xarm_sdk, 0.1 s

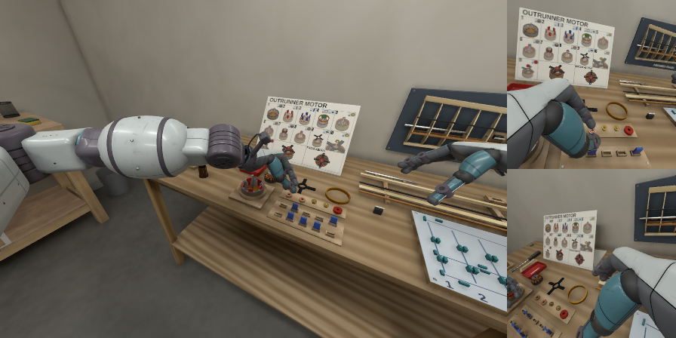R 773 -146 178, -18 65 -74, 97 26 -1, 119, tips 21 -14 152, 30 130 154, 6 130 155. L 702 151 102, 11 -65 -75, -98 -18 1, 2, tips 22 -42 153, 24 -75 155, 9 -54 93. Base. Head 29 32. Camera 252 42 444, 74 40 -54, 48 -88 0
right.set_servo_cartesian([773.4, -146.0, 177.5, -179.1, -42.5, 104.2])
right.set_gripper_position(850)
right.move_thumb(21.3, -13.6, 151.9)
right.move_index(29.9, 129.6, 153.6)
right.move_middle(5.8, 130.3, 154.5)
left.set_servo_cartesian([702.5, 150.5, 101.9, 178.9, -41.3, -79.1])
left.set_gripper_position(16)
left.move_thumb(21.7, -41.6, 152.8)
left.move_index(23.8, -74.5, 154.6)
left.move_middle(8.6, -53.9, 93.1)
base.move(0.0, 0.0, 0.0)
head.move(28.5, 32.5)

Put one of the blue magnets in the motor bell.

right.set_servo_cartesian([773.2, -146.0, 177.1, -179.1, -42.5, 104.2])
right.move_thumb(21.2, -13.5, 151.9)
right.move_index(30.0, 129.5, 153.6)
right.move_middle(5.7, 130.2, 154.5)
left.set_servo_cartesian([701.6, 143.4, 60.3, 179.0, -41.7, -79.5])
left.move_thumb(21.8, -41.7, 153.0)
left.move_index(23.5, -74.5, 154.5)
left.move_middle(8.6, -54.0, 92.4)
base.move(0.0, 0.1, 0.0)
head.move(28.4, 32.5)
